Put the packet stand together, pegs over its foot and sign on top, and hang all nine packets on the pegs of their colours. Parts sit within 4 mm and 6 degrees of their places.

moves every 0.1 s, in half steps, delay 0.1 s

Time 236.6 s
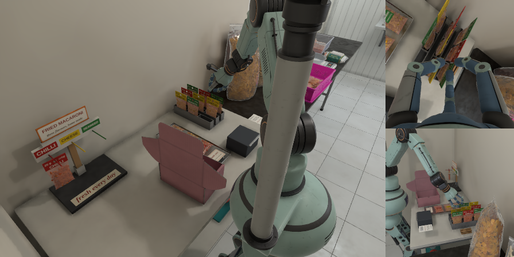C539 R526662539455582537560497580023t500481646i517510646m483509647e556547456

hold
R500500500
R498500500500500500500
hold
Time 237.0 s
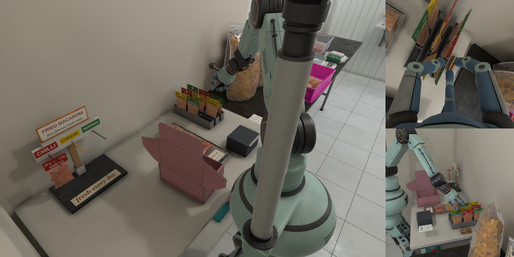C539 R529662541457582538562497578023t500481646i517510646m483509647e556548457

hold
hold
hold
hold
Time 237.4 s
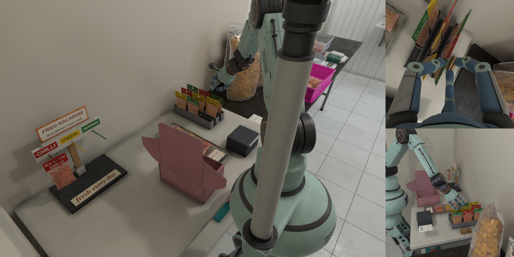C539 R528662541457582538562497578023t500481646i517510646m483509647e556548457

hold
R490514512
R478530523
R473544530502502500500
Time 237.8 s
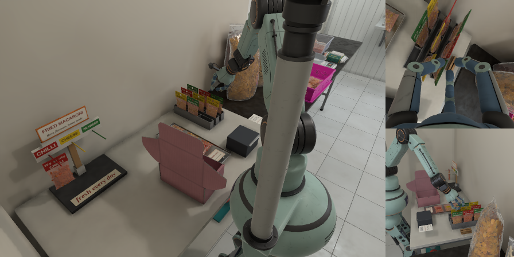C539 R528663542457582538562497578023t500481646i517510646m483509647e556549458

R473548530
R482544520
R490536510
R495518505
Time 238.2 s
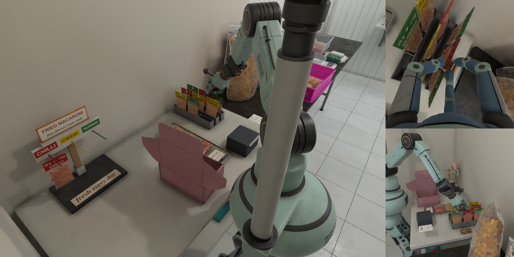C539 R522673548458582539563496578023t500481646i517510646m483509647e553558464

R498506500
hold
R500500500
hold
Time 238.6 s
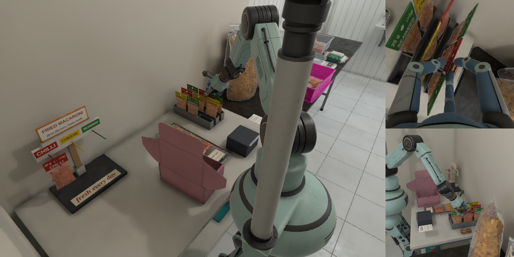C539 R522676548458582539563496577023t500481646i517510646m483509647e552560466

hold
hold
Rt500504501i496498501m505497500
hold
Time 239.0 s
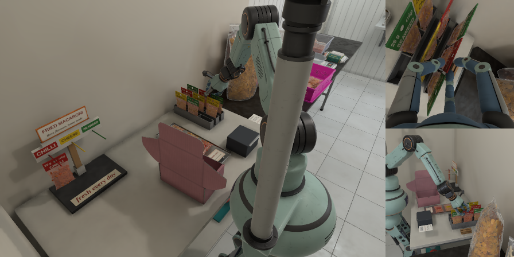C539 R522676548458582539563496577023t500481646i517510646m483509647e552560466

Rt500505500i496498500m505497500
Rt500506499i495497499m505497499
Rt500506500i495497500m505497500
Rt500505500i495497500m505497500
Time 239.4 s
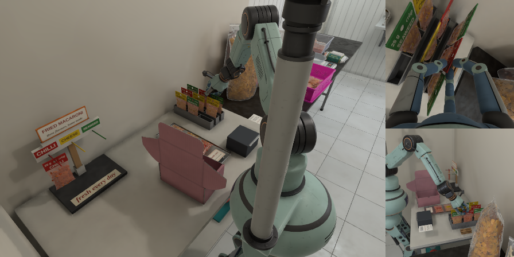C539 R522676548458582539563496577011t500486647i513507647m489506647e552560466

Rt500505500i495497500m505497500
Rt500500499i495497499m500500499
Rt500502499i498498499m503498499
Rt500506497i495496496m507495496
